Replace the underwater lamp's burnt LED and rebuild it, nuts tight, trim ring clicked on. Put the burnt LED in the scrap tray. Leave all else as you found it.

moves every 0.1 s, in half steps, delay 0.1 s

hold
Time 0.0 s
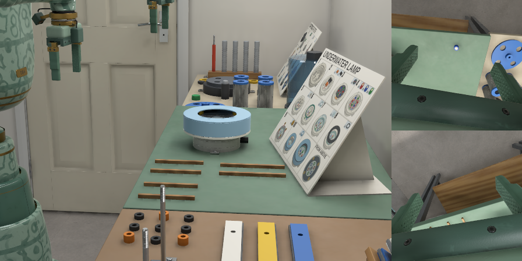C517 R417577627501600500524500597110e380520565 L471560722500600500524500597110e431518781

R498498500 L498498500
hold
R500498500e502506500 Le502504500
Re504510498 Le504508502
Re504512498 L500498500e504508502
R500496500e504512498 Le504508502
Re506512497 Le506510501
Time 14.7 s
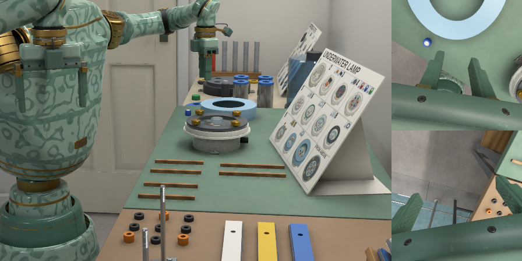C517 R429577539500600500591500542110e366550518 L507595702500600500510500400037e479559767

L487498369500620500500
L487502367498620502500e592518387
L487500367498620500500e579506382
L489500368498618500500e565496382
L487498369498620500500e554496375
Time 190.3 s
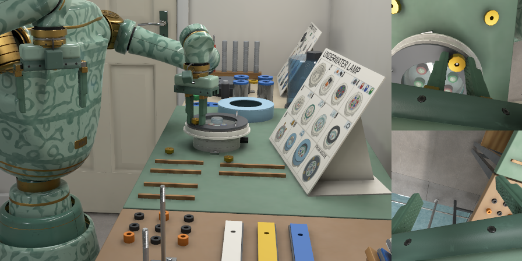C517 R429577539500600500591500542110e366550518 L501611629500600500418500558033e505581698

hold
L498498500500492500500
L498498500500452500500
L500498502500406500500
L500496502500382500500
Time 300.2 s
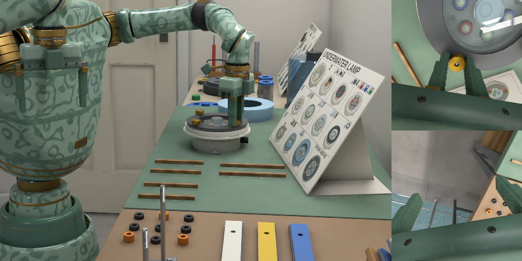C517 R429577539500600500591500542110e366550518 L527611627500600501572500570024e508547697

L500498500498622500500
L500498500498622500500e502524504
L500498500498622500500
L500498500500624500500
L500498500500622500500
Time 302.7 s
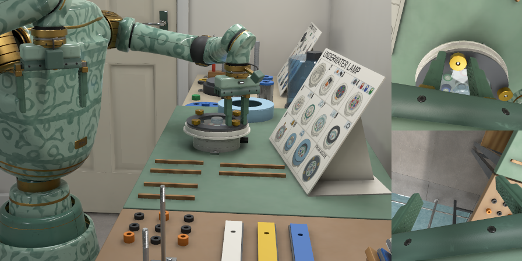C517 R429577539500600500591500542110e366550518 L527611627500600500416500446033e508569696

L498498500500378500500
L500498500500378500500
L500498500500378500500
L500498502500378500500
L498498502500378500500
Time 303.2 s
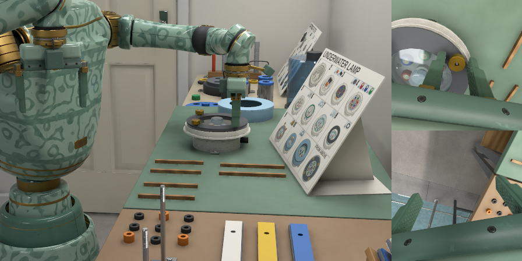C517 R429577539500600500591500542110e366550518 L527611627500600500513500401033e509561697

L498498500500378500500
L498498500500380502500
L498498500500378502500
L500498500500378500500
L500498500500378500500
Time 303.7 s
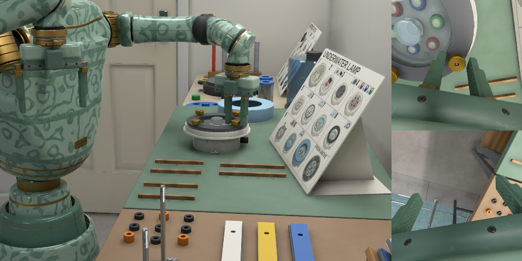C517 R429577539500600500591500542110e366550518 L527611627500600500595500468033e509553697

L498498500500378500500
L498498500500376500500
L498498500500376500500
L498498500500378502500
L498498500500378502500
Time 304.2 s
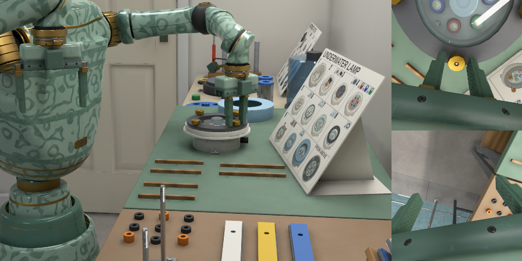C517 R429577539500600500591500542110e366550518 L527611627500600500577500563033e508546697

L500498500500378500500
L500498500500378500500
L498498500500378500500
L498498500500386500479
L498498500500428500500e491472489
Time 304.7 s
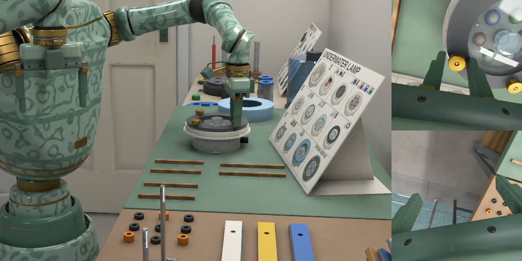C517 R429577539500600500591500542110e366550518 L527611627500600500466500594033e506536694

L500498500500472500500
hold
hold
hold
L500498500500552500500
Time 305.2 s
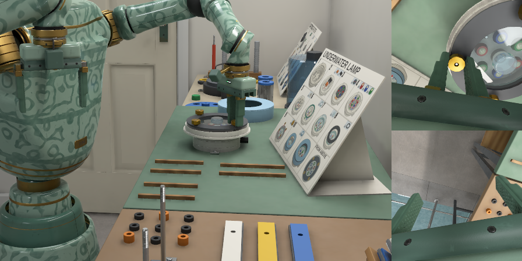C517 R429577539500600500591500542110e366550518 L527611627500600500446500584024e505534693

L500498500500602500500
L500498500498622500500
L500498500498622500500
L500498500498622500500
L500498500498624500500
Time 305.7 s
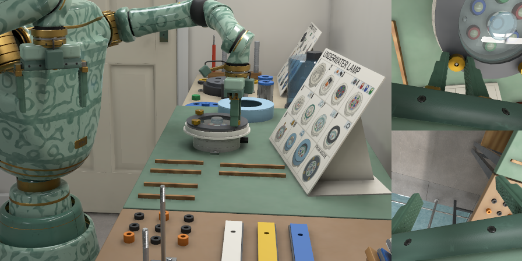C517 R429577539500600500591500542110e366550518 L527611627500600501545500589024e507543696

L500498500498622498500
L500498500498622498500
L500498500498622500500
L500500500498622500500e504528500
L500500500498624500500
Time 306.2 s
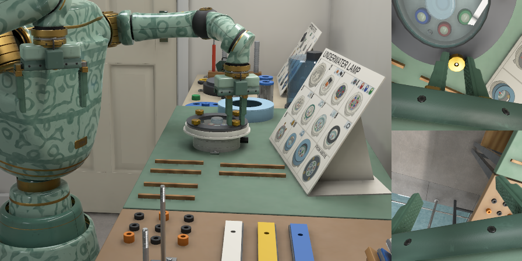C517 R429577539500600500591500542110e366550518 L527611627500600500600500499024e509552697

L500500500500622500500
L500500500500622500500
L500500500498622500500
L500500502498624500500
L500500502500622500500
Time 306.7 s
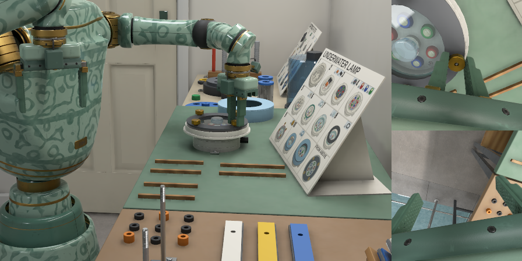C517 R429577539500600500591500542110e366550518 L527611627499600500543500410024e509560697

L498500502500624498500
L498500502498622498500
L498500502498622500500
L498500504500624500500
L500500504500624500500
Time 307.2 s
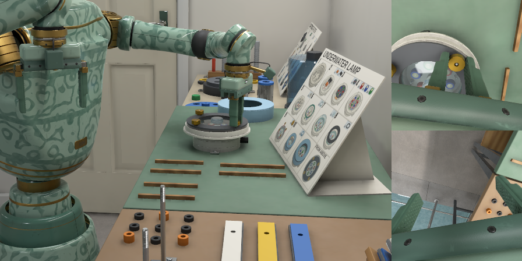C517 R429577538500600500591500542110e366550518 L527611626500600500437500423024e508568696

L500500504500622500500
L501500506500622500500
L501500506498614500510
L501500506498572500500
L501500506500528500500
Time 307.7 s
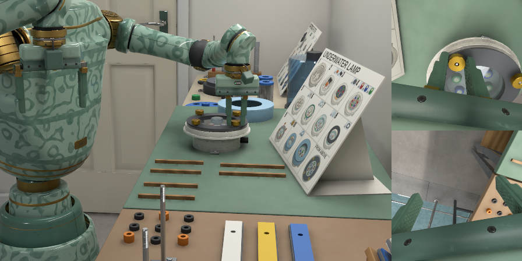C517 R429577539500600500591500542110e366550518 L527611627500600500400500509034e506575694

hold
L498500498500492500500
L498498498500448500500
L500498500500404500500
L500498500500382500500
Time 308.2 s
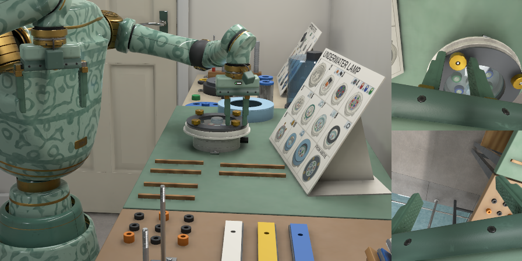C517 R429577539500600500591500542110e366550518 L527611627500600500403500476034e507572695

L498498500500378500500
L498498502500378500500
L498498502500378500500
L500498500500378500500
L500498500500376500500
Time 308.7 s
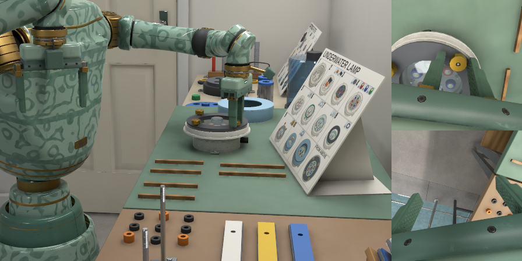C517 R429577539500600500591500542110e366550518 L527611627500600500479500402034e508564697

L498498500500376500500
L498498500500376502500
L498498500500378502500
L500498500500378500500
L498498500500378500500
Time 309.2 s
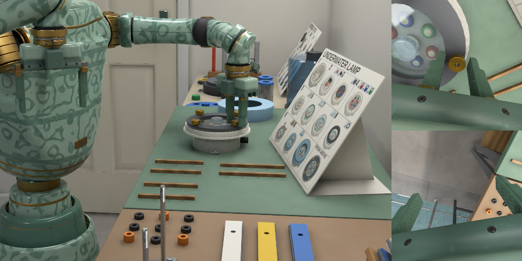C517 R429577539500600500591500542110e366550518 L527611627500600500579500439034e509555698

L498498500500378500500
L500498500500378500500
L500498500500378502500
L498498500500378502500
L498498500500378500500
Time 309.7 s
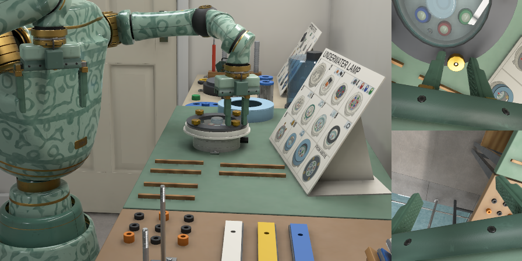C517 R429577539500600500591500542110e366550518 L527611627500600500590500544034e508547697

L498498500500378500500
L498498500500378502500
L498498500500376502500
L500498500500376500500
L500498500500378500500
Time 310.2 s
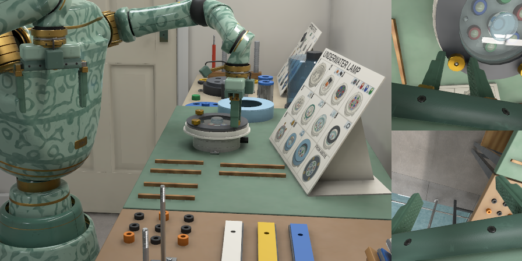C517 R429577539500600500591500542110e366550518 L527611627500600500498500600034e506539695

L498498500500378500500
L498498500500378500500
L498498500500388502478
L498498500500430502500
L500498500500472500500
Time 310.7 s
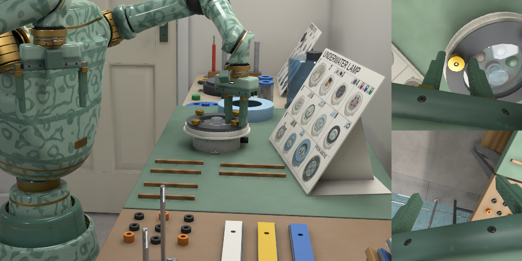C517 R429577539500600500591500542110e366550518 L527611627500600500416500555024e504531692

hold
hold
hold
L498500500500548498500
L500500500500596498500
L500500502498614500500e512530515
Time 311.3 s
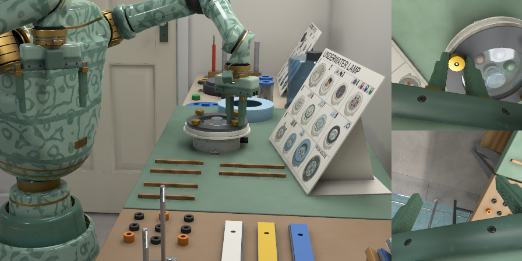C517 R429577539500600500591500542110e366550518 L527611627500600501429500571023e505534693

L500500502498614500500
L500500502498614500500
L500500502498616498500
L500500502498616498500
L500500502498614500500
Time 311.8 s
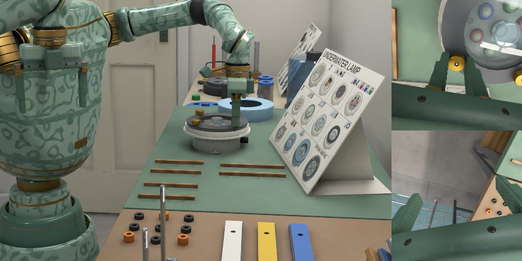C517 R429577539500600500591500542110e366550518 L527611627500600500527500596023e507543696

L500500502500614500500
L500500502500616500500
L500500502498616500500
L500500502498614500500e502526504
L500500502500614498500
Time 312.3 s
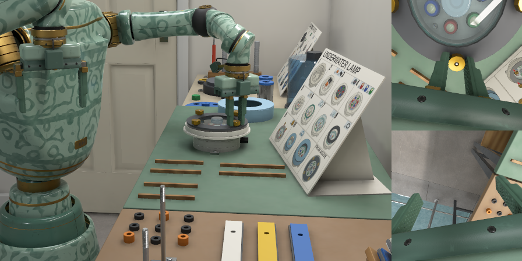C517 R429577539500600500591500542110e366550518 L527611627500600500597500524023e509551697

L500500502500616498500
L500500502500616500500
L500500502500616500500
L500500502498616500500
L500500502498616500500
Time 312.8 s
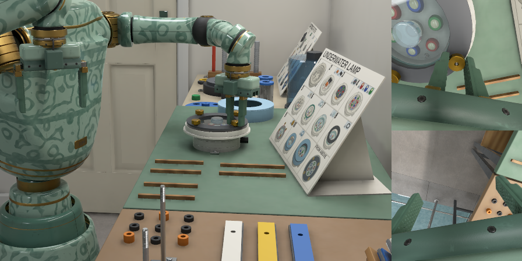C517 R429577539500600500591500542110e366550518 L527611627500600500576500435023e509557697

L500500504500616498500
L500500504500616498500
L500500504500614498500
L500500504498614498500
L500500504498616500500
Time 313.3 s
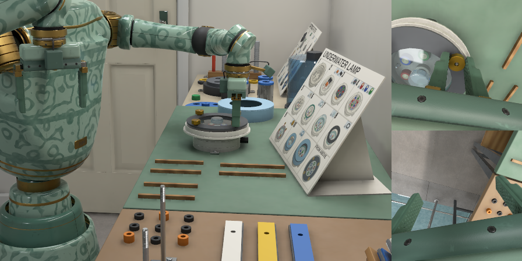C517 R429577538500600500591500542110e365550518 L527611626500600500471500404023e508566696

L500500504500616500500
L501500506500618498500
L501500506500610498500
L503500506500572500500
hold
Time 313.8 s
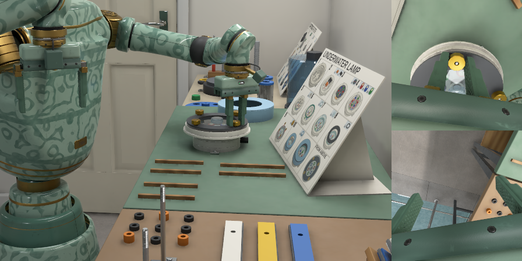C517 R429577539500600500591500542110e366550518 L527611627500600500404500472024e507573695

hold
L502502504502500498500
hold
L502502504502500498516
hold
hold
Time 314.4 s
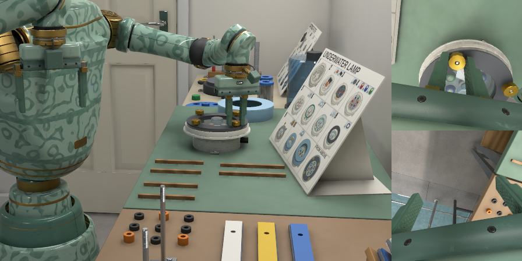C517 R429577539500600500591500542110e366550518 L527611627500600500403500477040e507573695

hold
L498494498
L500482500
L498472500500492500500
L494470501500458500500
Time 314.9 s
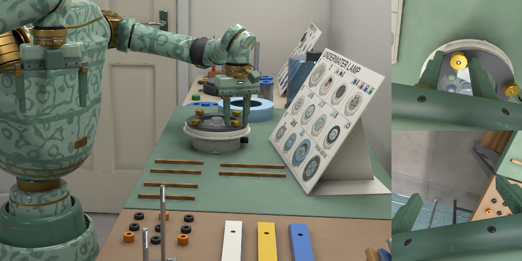C517 R429577539500600500591500542110e366550518 L528609627500600500403500477040e507571695

L488476501500420500500
L482482502500394500500
L474488501498384500500
L470490501500380500500
L466492504500378502500
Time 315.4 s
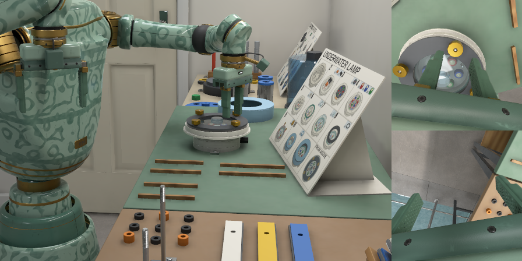C517 R429577539500600500591500542110e366550518 L523604627501600500452500413040e509559698

L464496504500378502500
L462498504500378502500
L462498502500378502500
L462498502500378500500
L462498502500378500500
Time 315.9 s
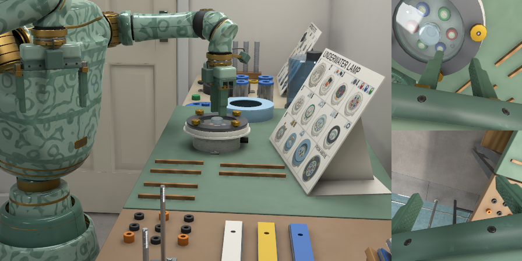C517 R429577539500600500591500542110e366550518 L515604628500600500548500412040e509550701

L464498504500380502500
L464500504500380502500
L466502502500380502500
L468504502500378502500
L472508503500380502500
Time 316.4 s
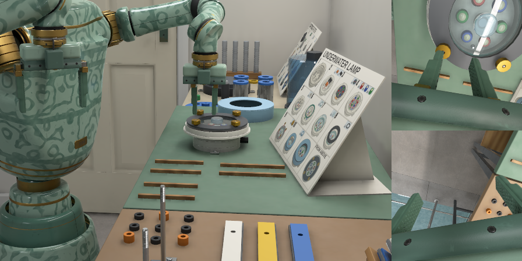C517 R429577539500600500591500542110e366550518 L505604629500600500599500515040e506536701

L480512502500392500500
L486516502500408500500
L492524501500444500500
L496528500
L500520500
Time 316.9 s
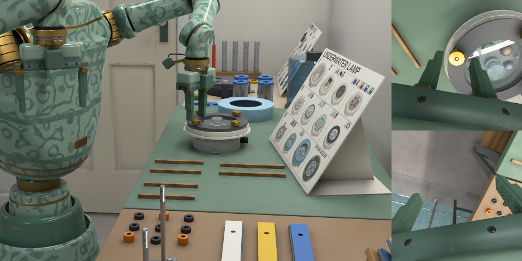C517 R429577539500600500591500542110e366550518 L501609630500600500561499579040e505531698

hold
hold
hold
L498498502500500500472
hold
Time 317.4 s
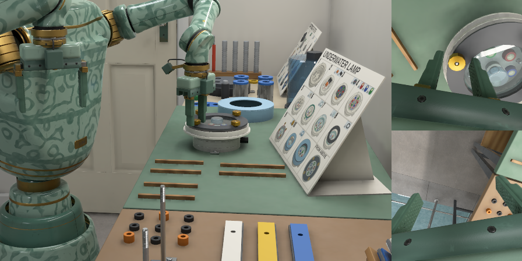C517 R429577539500600500591500542110e366550518 L501611629500600500561500579040e505532698

hold
hold
L500500500500522500500
L500500500500562500500
L500500500500594500500
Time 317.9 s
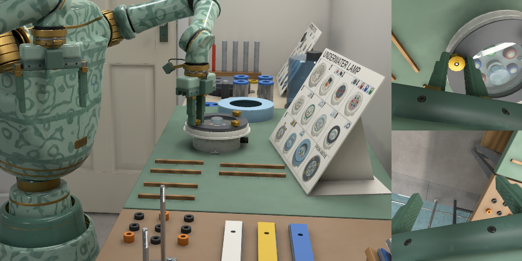C517 R429577539500600500591500542110e366550518 L501611630500600500576500565024e506534699

L500500500498604500500
L500500502498606500500
L500500502500604500500
L500500502500582500500
L500500500500544500500
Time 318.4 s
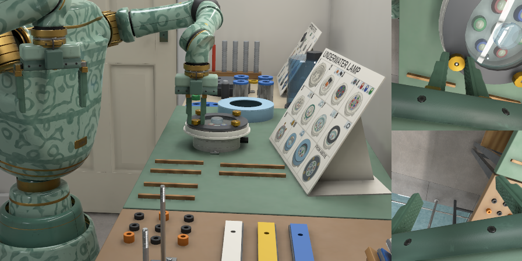C517 R429577539500600500591500542110e366550518 L501611629499600500599501484024e508543701

hold
hold
L500500500500502498516
hold
hold
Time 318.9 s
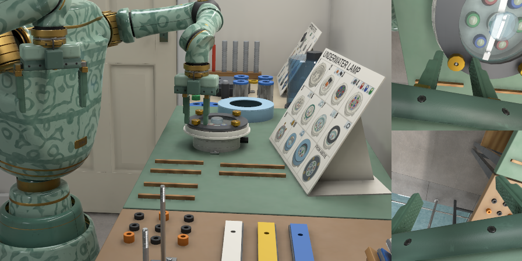C517 R429577539500600500591500542110e366550518 L501611629500600500597500477040e508544701

hold
L498496502
L498484502
L501470506500500500522
L508460537500498500500
L516460575500496500500
L524474608500494500500
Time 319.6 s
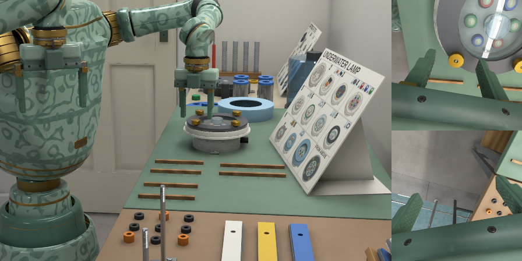C517 R429577538500600500591500542110e366550518 L502605634500600500598500478062e507539710

L528492624
L529500630500496502500
L529500632502494502500
L529500634502494500500
L529500634502496500500
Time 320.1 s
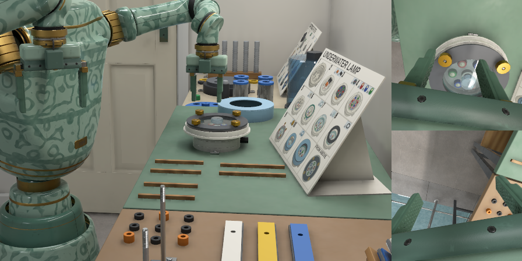C517 R429577539500600500591500542110e365550518 L509603663500600499598500482062e501542736

L529500634502496500500
L529500634502494500500
L529500634
L529502632502496500500
L531508631502494500500
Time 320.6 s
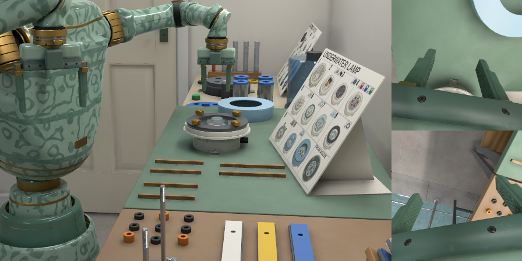C517 R429577539500600500591500542110e365550518 L518603701500600499599500486062e479552766

L528518626502494500500
L521540596502494500500
L513554559
L507540529502498500500
hold
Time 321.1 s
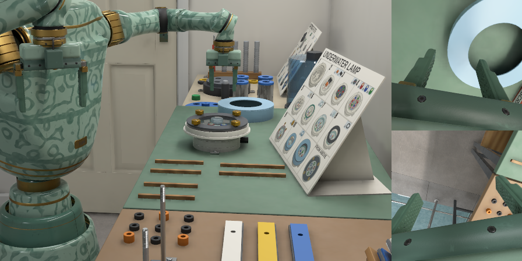C517 R429577539500600500591500542110e365550518 L524611725500600500600500490062e469556773

hold
L498500500
L500504500
L500522498
L500538496
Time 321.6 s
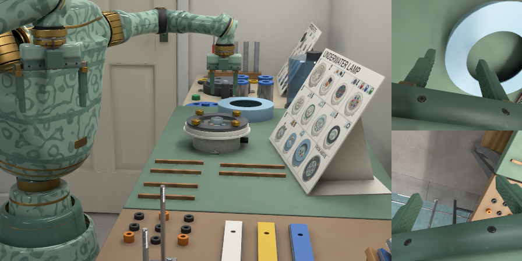C517 R429577539500600500591500542110e366550518 L524613725500600500600500491062e469557773

L500540496
L498532498
L498526500
L500522502
L500514500
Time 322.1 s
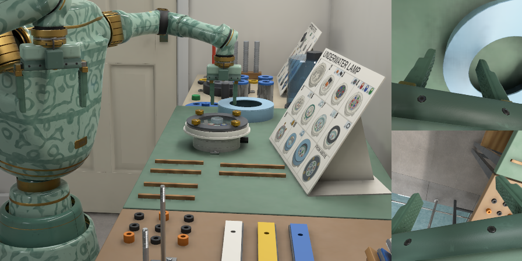C517 R429577539500600500591500542110e366550518 L524622725500600500600500490062e470557773

hold
hold
hold
L500498502500500500463
hold
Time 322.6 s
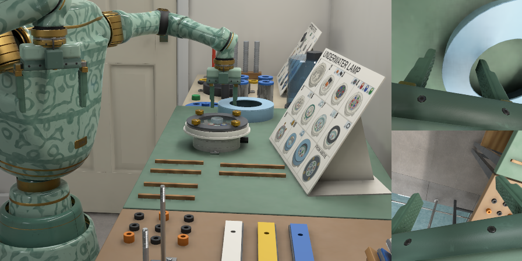C517 R429577539500600500591500542110e366550518 L524623725500600500600500490050e470557773

hold
hold
L498496500
L498478500
L500458500
L500438500
